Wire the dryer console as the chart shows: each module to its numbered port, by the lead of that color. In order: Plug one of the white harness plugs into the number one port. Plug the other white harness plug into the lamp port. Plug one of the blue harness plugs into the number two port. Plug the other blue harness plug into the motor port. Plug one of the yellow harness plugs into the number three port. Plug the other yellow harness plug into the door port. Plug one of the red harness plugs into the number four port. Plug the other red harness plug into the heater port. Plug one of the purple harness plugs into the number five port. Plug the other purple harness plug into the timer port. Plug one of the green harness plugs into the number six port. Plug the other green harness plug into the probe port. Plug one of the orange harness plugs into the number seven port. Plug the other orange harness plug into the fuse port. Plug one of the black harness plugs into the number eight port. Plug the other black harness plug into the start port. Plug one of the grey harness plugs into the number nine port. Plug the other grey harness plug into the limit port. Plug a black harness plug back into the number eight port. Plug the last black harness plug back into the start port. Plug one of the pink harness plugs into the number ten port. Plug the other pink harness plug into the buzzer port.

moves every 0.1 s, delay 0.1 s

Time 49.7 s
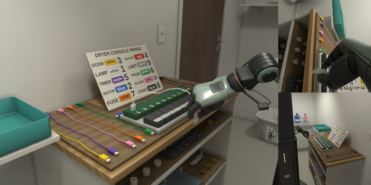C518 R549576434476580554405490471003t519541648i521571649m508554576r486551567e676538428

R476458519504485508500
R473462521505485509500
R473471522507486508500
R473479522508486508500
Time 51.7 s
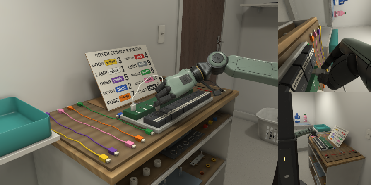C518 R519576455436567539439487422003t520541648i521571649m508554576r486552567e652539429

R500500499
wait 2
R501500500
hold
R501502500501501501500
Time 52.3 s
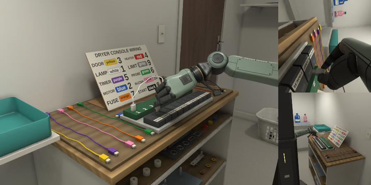C518 R519576455436567539439487422003t520541648i521571649m508554576r486552567e652539429

R502504500503502502500
R501504500
R500503500t506532486
R500503500
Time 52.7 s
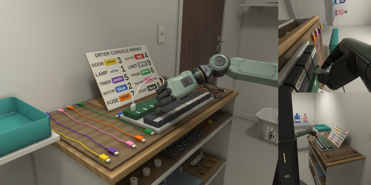C518 R520577455436565541438488423003t520541648i521571649m508554576r486552567e654539428

R500504500500501500500
R500505500499502501500
R501505500497502502500
hold
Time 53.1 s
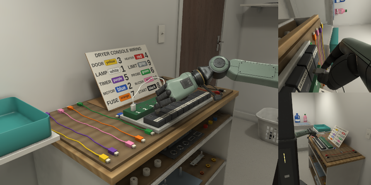C518 R519578455436564542437487424003t520541648i521571649m508554576r486552567e654539428

hold
R500503500500500500500
R500503500
hold
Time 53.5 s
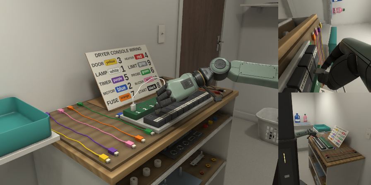C518 R520579455435564541436485424002t520541648i521571649m508554576r486552567e654539428

hold
R500505499500499502500
R501506499501498503500
R501507499500498503500
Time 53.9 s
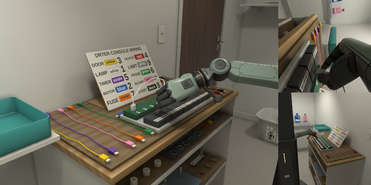C518 R520579455434563541437484424002t519541648i521571649m508554576r486552567e655539427

R500508500498500503500
R500510500497501503500
R500510500498501502500
R500509500499501500500t510531487
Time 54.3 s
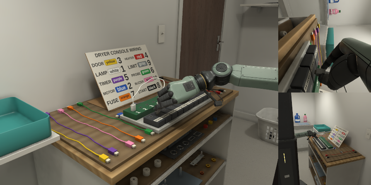C518 R520580455430560540438479424002t518542648i521571649m508554576r486552567e656539427

hold
R499508500499500499500
hold
hold
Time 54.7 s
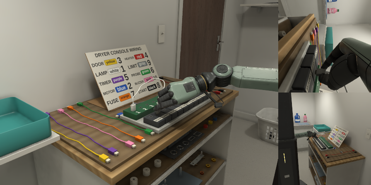C518 R520580455430559540438477425002t517542648i521572650m508554576r486552567e656539427

hold
R500509499500500502500
R501511499500499504500
R501512500499499503500t506530487i506469486
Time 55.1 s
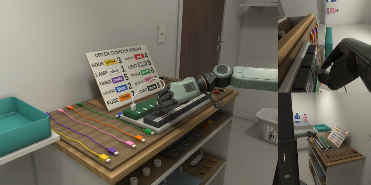C518 R520580455429558540438476425002t517542648i521572650m508554576r486552567e657539427

R500513500498500502500
R500514500498500501500
R500513501498500501500
R500514501498500501500
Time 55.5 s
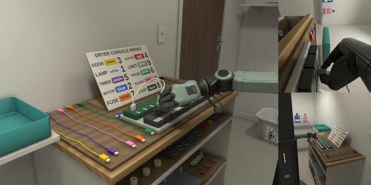C518 R520582455426555539440471425001t513544646i521573650m508554576r486552567e657540427

R500514501498500501500
hold
hold
hold
